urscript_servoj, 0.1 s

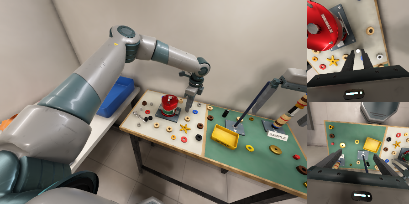R joints 101 44 -82 103 -79 103 -119, 585 -248 992, 0 0 -100, 0 100 0, 128. L joints 104 16 -117 83 107 -69 141, 671 66 819, 0 0 -100, 99 -15 0, 28. Torso joints 589. Base. Camera 131 36 1320, 66 33 -68, 44 -90 0
servoj([1.7663, 0.7750, -1.4384, 1.8000, -1.3714, 1.7956, -2.0846]) # right
rq_move(0) # right
servoj([1.8151, 0.2755, -2.0488, 1.4404, 1.8732, -1.2066, 2.4696]) # left
rq_move(200) # left
set_torso([0.589])
set_base([0.000, 0.000, 0.0000])

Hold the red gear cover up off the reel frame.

servoj([1.7678, 0.7748, -1.4378, 1.7995, -1.3702, 1.7969, -2.0844]) # right
servoj([1.8834, 0.3102, -1.9817, 1.4613, 1.9093, -1.3071, 2.1123]) # left
set_torso([0.588])
set_base([0.000, 0.000, 0.0003])
